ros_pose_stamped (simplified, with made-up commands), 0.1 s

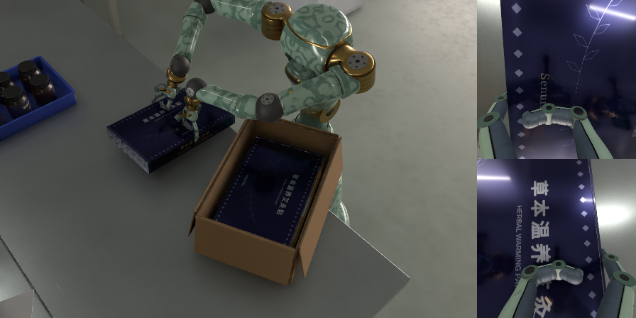R 428 -321 70, 57 4 -82, 6 -100 0, 22, tips 0 14 66, 0 47 94. L 422 -186 73, 26 -6 -96, 5 -100 8, 18, tips 0 -19 63, 0 -48 94. Camera 1057 797 1261, -44 -49 -75, -76 65 1
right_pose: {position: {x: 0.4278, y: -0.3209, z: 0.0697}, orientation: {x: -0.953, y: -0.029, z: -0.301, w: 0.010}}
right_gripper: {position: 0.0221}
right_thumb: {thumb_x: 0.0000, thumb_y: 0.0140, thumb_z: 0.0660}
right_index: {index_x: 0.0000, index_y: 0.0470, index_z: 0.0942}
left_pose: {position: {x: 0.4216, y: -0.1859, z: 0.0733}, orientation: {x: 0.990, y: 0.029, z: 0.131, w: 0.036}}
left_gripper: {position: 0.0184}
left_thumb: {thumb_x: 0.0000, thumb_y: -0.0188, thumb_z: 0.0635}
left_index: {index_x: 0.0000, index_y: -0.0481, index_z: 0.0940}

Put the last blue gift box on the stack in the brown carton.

right_pose: {position: {x: 0.4289, y: -0.3113, z: 0.0986}, orientation: {x: -0.953, y: -0.033, z: -0.300, w: 0.012}}
right_gripper: {position: 0.0066}
right_thumb: {thumb_x: 0.0000, thumb_y: 0.0140, thumb_z: 0.0648}
right_index: {index_x: 0.0000, index_y: 0.0317, index_z: 0.0962}
left_pose: {position: {x: 0.4197, y: -0.1804, z: 0.1012}, orientation: {x: 0.990, y: 0.029, z: 0.130, w: 0.037}}
left_gripper: {position: 0.0035}
left_thumb: {thumb_x: 0.0000, thumb_y: -0.0187, thumb_z: 0.0633}
left_index: {index_x: 0.0000, index_y: -0.0314, index_z: 0.0972}
